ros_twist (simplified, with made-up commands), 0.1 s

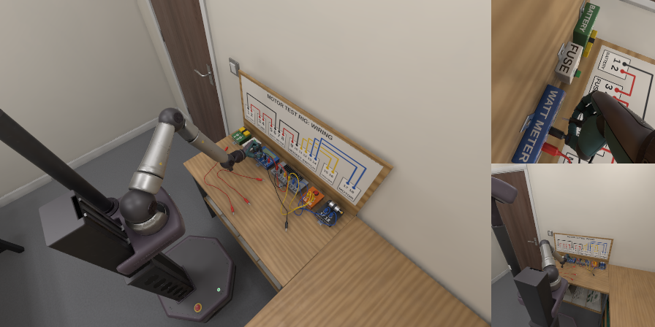R 697 87 892, 75 -57 -34, 61 79 3, 2, tips 18 34 106, 18 57 109, 6 45 63, -10 43 56, -22 41 51. Base. Camera 174 -523 1862, 33 50 -80, 78 -62 -7

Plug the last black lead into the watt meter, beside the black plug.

twist: {linear: {x: -0.026, y: 0.000, z: 0.031}, angular: {x: 0.12, y: 0.19, z: -0.13}}
gripper: {position: 0.000}
thumb: {thumb_x: 0.000, thumb_y: 0.000, thumb_z: 0.000}
index: {index_x: 0.000, index_y: 0.000, index_z: 0.000}
middle: {middle_x: 0.000, middle_y: 0.000, middle_z: 0.000}
ring: {ring_x: 0.000, ring_y: 0.000, ring_z: 0.000}
little: {little_x: 0.000, little_y: 0.000, little_z: 0.000}
cmd_vel: {linear: {x: 0.000, y: 0.000}, angular: {z: 0.00}}
